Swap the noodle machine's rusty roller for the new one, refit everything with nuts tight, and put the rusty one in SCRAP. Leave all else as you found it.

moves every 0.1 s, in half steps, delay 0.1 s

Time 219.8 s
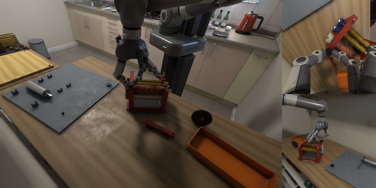C540 R495577362501600500584499554017t500478675i530619662m500518677r470619662e584498403

Ri500492506r500492506
Ri500492505r500492505
Ri500492505r500492505
Ri500493504r500492505
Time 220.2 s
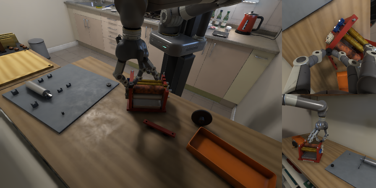C540 R495577362501600500584499554016t500479675i530609669m500518677r470609669e584498403

Ri500515488r500516489
Ri500516489r500516489
Ri500515488r500515489
Ri500509492r500509492
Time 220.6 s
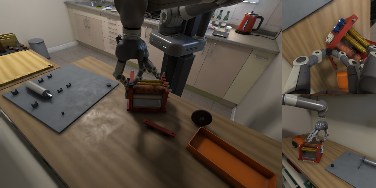C540 R495577362501600500584499554016t500479675i530620661m500518677r470619662e584498403

hold
hold
Rr500504496
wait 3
R499500502500484500500
R499500502500466500500
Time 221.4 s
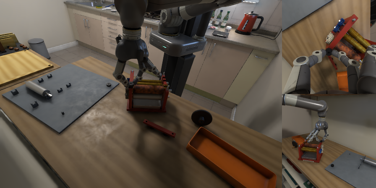C540 R495578362500600500583499555016t500479675i530621661m500518677r470624658e584498403

R499500502500446500500
R500500500500428500500
R500500500500416500500
R498500499500408500500
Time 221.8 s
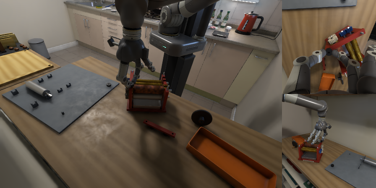C540 R495578362500600500549499587016t500479675i530621661m500519677r470624658e581491406

R500500500500404500500
R500500500498404499500e471452524
R500500500498404499500
R500500500500404500500
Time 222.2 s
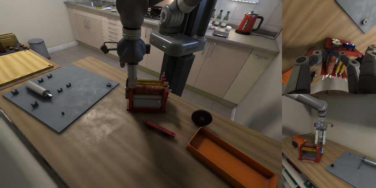C540 R495578362501600500477500597016t500479675i530621661m500519677r470624657e575479411

R500500500500404500500
R500500500500404500500
R500500500500404500500
R500500500500404500500e466472522
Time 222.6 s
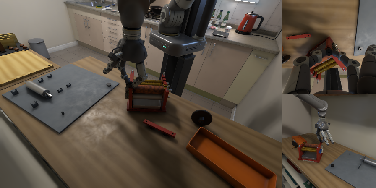C540 R494578362500600501417500555016t500479675i530621661m500519677r470624657e566469417

R500500500498404499500
R500500500498404499500
R500500500500404500500
R500500500500406500500e470484517
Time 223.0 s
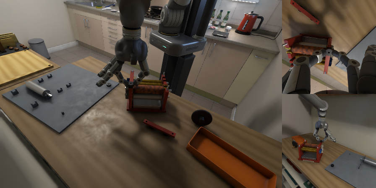C540 R494577362500600500401500483016t500479675i530621661m500519677r470624657e558463423

R500500500500406500500
R500500500500404500500
R500500500500404500500
R500500500500404500500e474490514
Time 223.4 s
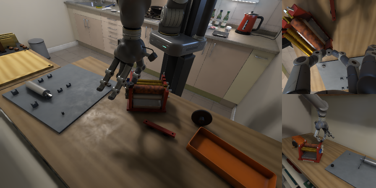C540 R494577362500600500439500421016t500479675i530621661m500519677r470624657e551459427

R500500500500404500500
R500498500500404500500
R500498500501404498500
R500498500501406498500
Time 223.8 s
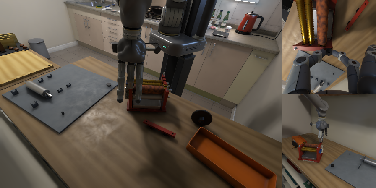C540 R494577362500600500510500401016t500479675i530621661m500519678r470624657e544457430

R500498500498412499500e482494511
R499496502498420499500
R500496500500440500500
R500498500500460500500
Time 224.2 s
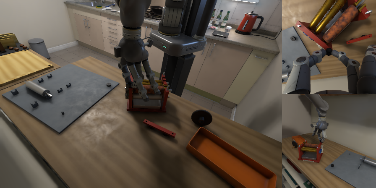C540 R494577362500600500568500427016t500479675i530621661m500519678r470624657e539456433

R499496502500480500500
hold
hold
R499484502
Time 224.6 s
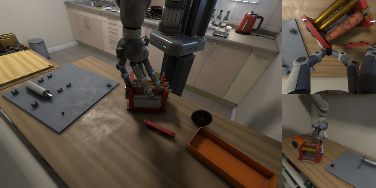C540 R494577362500600500578500437016t500479675i530621661m500519678r470624657e538455434

R498472504500506500500
R487470509500526500500
R471476520500550500500
R465484524500572500500
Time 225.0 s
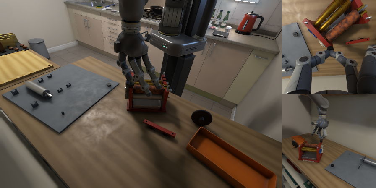C540 R492572363500600500568500427000t500492670i530621661m500508674r470625657e538454435

R460492525500588500500e510502498
R456496528500594500500e510504493
R455496532500594500500i500506495e504504491
R453498531500596500500e503506488
